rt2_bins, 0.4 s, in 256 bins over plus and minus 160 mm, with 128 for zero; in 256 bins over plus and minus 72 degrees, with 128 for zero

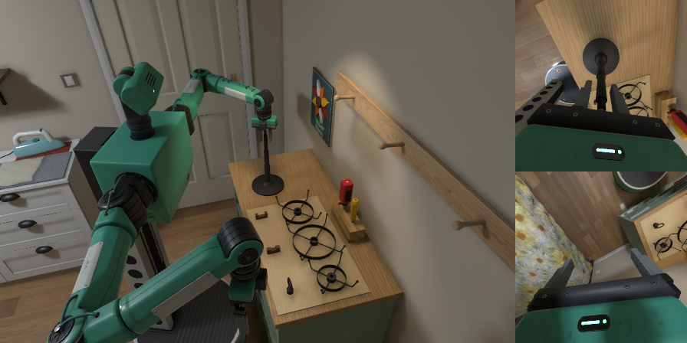R 476 -484 472, 0 -1 -100, 0 100 -1, 110. L 381 478 284, 0 0 -100, 99 -12 0, 36. Base. Camera 603 -915 1195, -15 77 -62, 99 15 -6

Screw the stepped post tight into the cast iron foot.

0 128 128 128 128 128 128 0 128 128 128 129 128 212 172 128 128 128
